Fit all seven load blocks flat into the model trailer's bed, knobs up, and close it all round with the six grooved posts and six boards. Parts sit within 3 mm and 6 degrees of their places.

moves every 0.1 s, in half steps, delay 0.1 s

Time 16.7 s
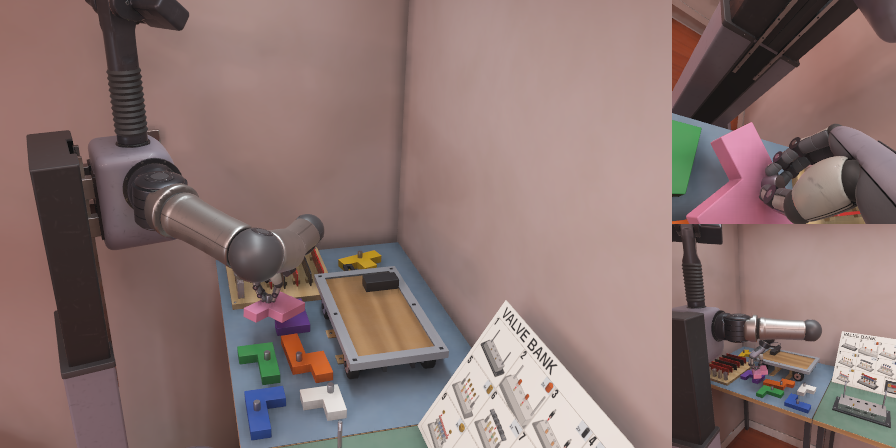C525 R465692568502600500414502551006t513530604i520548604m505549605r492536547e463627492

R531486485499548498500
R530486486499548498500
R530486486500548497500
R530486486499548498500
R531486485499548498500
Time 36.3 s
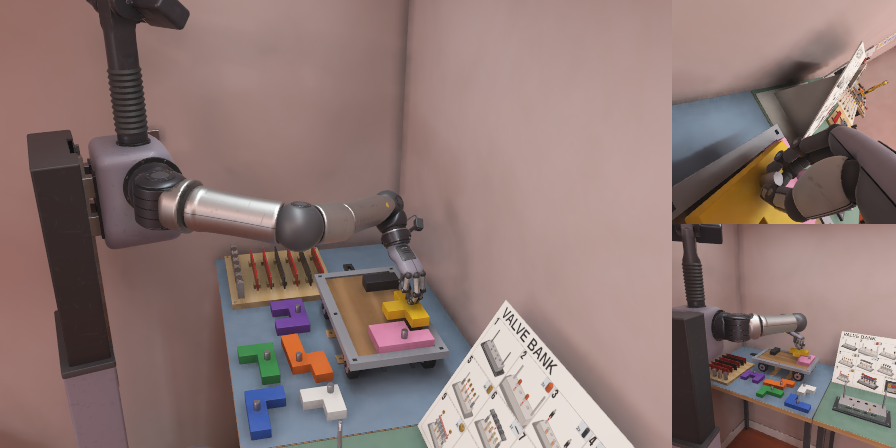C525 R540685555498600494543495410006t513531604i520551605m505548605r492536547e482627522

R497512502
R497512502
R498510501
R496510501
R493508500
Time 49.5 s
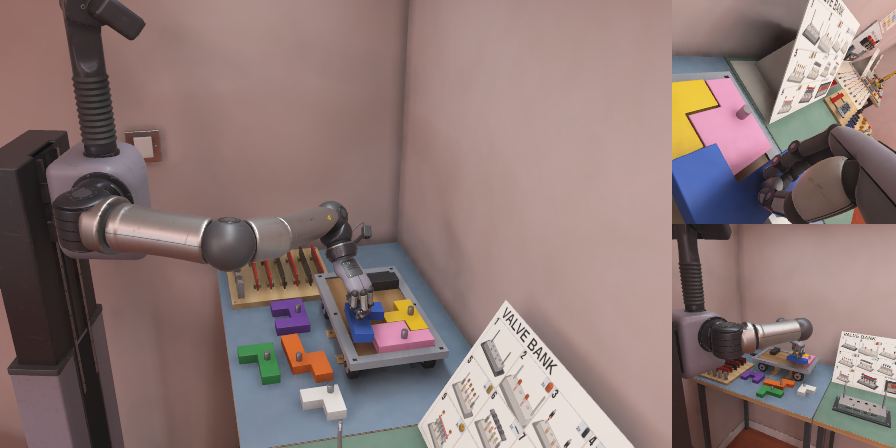C525 R513683538505600504548501412006t512527604i520545605m504546604r491536547e454624498

R496504500498492490500
R498508499
R497510501
R499512502
R499512502
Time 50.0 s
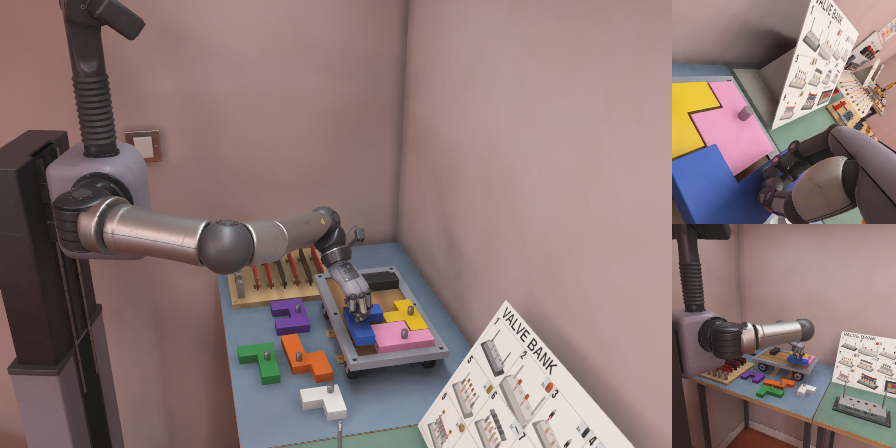C525 R512685537509600503551499414006t512527604i520545605m504546604r491536547e453624496

R499512502
R497512501
R497512501
R501512503
R503510504
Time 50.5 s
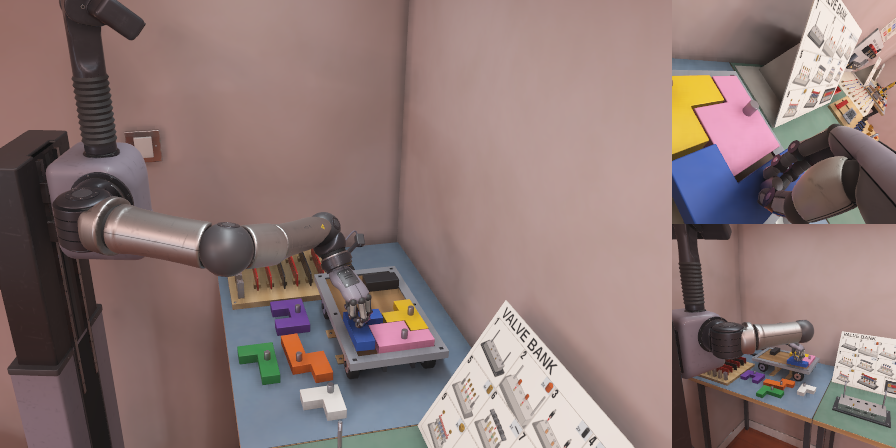C525 R513688537509600503551499414006t512527604i520545605m504546604r491536547e454626497

R503508504
R501508503
R499506497
R500506496
R500504496
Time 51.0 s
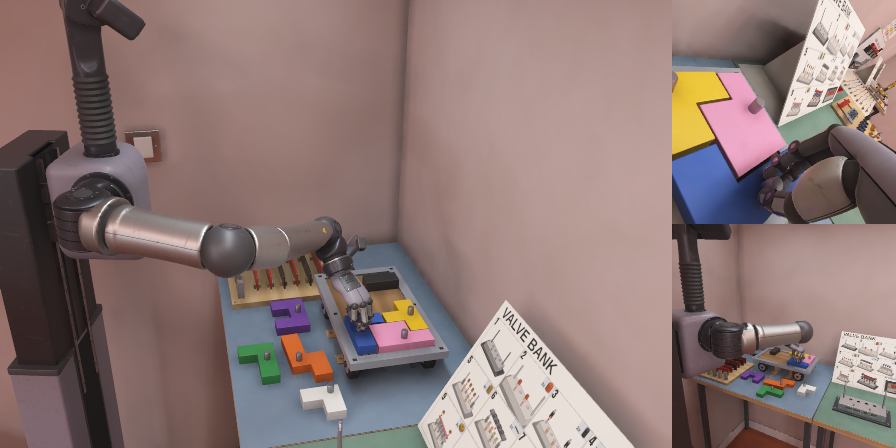C525 R513690537509600503551499414006t512527604i520545605m504546604r491536547e454626497

R498502499
R497500501
hold
Rm501492496
hold
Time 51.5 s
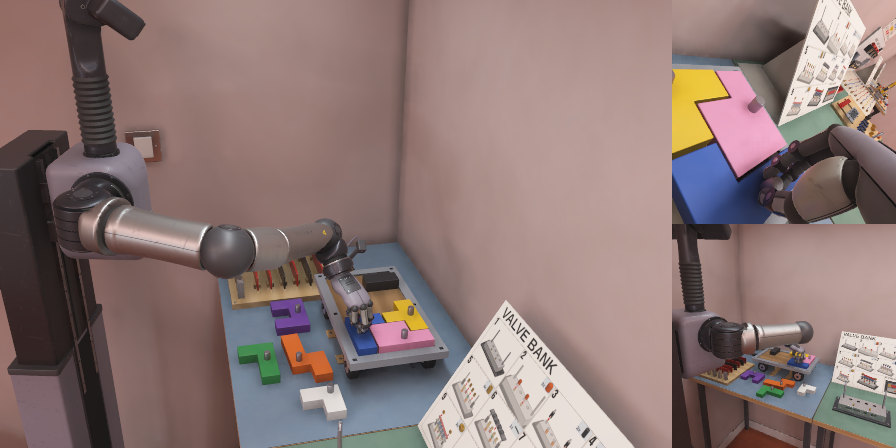C525 R513691537509600503551499414006t512527604i520545605m505546604r491536547e454627497

hold
Rt500509497i499497499m499494497
Rt500503499i500499500m499498499
Rt500499500i500501500m499501500
R499496502t500498500i500502500m500502500
R499486502t500497500i500504500m500504500
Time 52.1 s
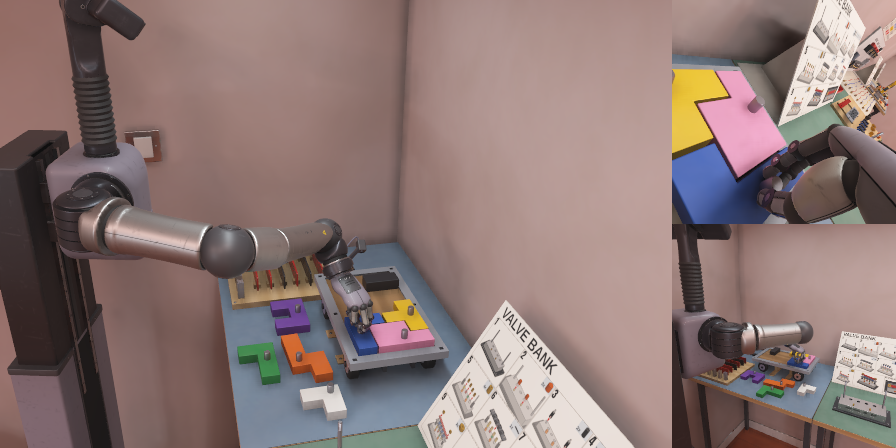C525 R513690537509600503551499414009t512525605i521546605m505547605r491536547e454627497

R496472503t500496500i500505500m500505500
R491460513500494500500t500494500i500511500m500509500r500499504e498484492
R482454525499484502500t500497500r501498505e498482492
R471466541499472502500t500499500i499506500m500505500r501498506e498488492
R463478553497464501500r500499505
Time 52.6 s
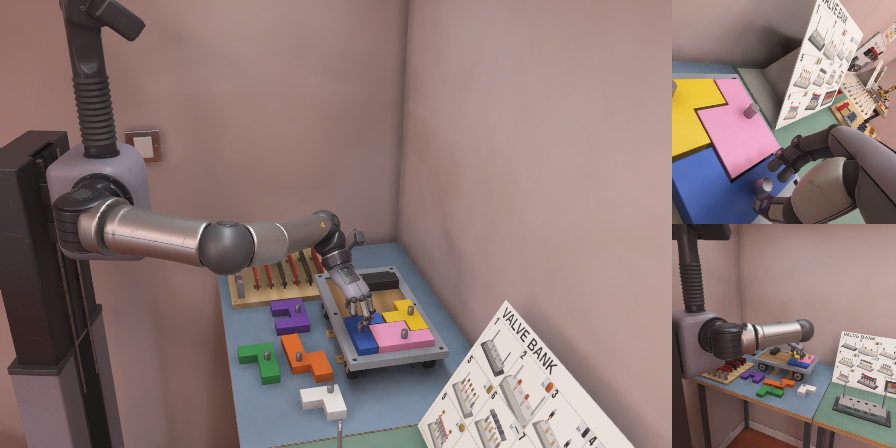C525 R512684539508600504555499417024t512520605i521557605m505556605r491534551e453624496

R456496561496458503500t500501500
R454504564498456504500r500500502
R455510567498454504500
R455514567498454504500
R455518567498454504500
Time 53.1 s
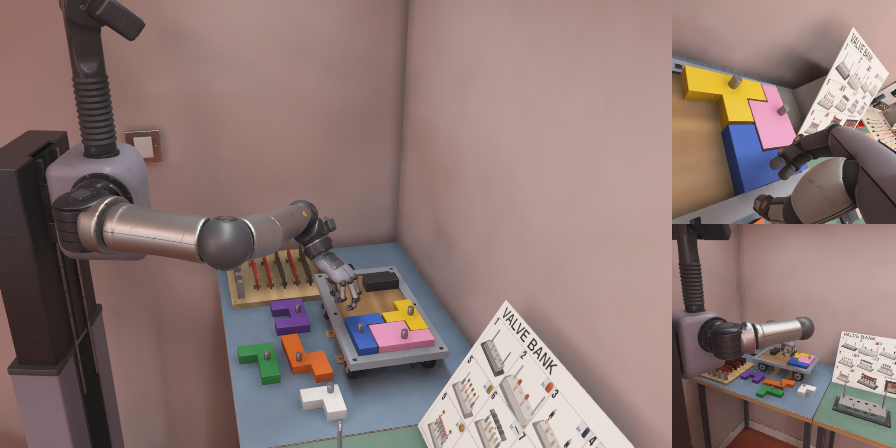C525 R503684552505600504578499438024t512520605i520558605m505558605r492534555e454622497

R454520564499456502500e505510512
R454520564497456501500e506510514
R453524566497456501500e508512520
R453526566496454503500
R453528566496454503500
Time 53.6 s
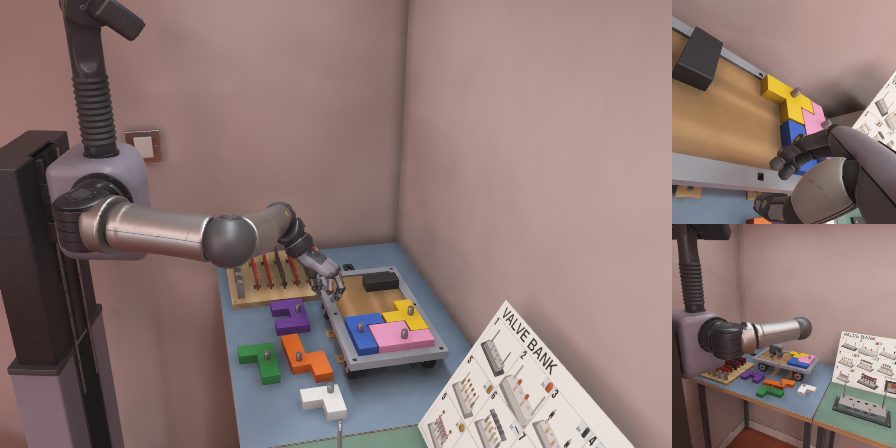C525 R493689566502600503594499467024t512521605i520558605m505558605r492534555e455624501

R456528565497454501500
R454532564497456501500e506520531
R454536564497456501500
R454542564497456501500
R459546560497460501500
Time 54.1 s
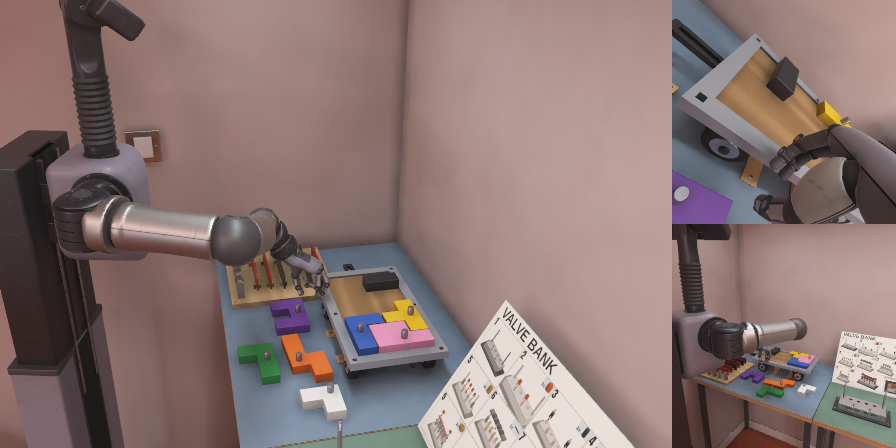C525 R484696580501600501600499501024t512521605i520558605m505558605r492534555e457627508

R466546552499466502500
R474542536500476500500
R484534521500484500500
R491520509
R495508504
